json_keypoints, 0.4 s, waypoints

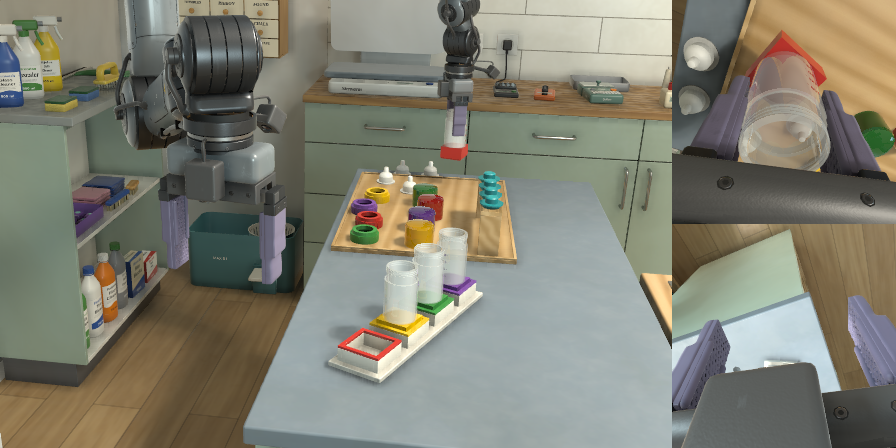R 369 -436 281, 0 0 -100, -94 -35 0, 94. L -34 712 152, 0 1 -100, 70 -72 -1, 51. Base. Camera 931 -965 605, -58 74 -35, 78 63 2
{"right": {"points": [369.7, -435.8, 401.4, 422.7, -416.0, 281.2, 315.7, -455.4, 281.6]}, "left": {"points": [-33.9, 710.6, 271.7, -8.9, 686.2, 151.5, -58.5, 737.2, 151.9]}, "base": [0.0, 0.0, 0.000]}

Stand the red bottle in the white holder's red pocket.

{"right": {"points": [369.6, -436.2, 401.8, 422.7, -416.5, 281.6, 315.7, -455.8, 282.0]}, "left": {"points": [54.7, 612.8, 342.3, 75.7, 590.1, 222.3, 33.5, 636.0, 222.4]}, "base": [-0.2, 0.1, 0.000]}
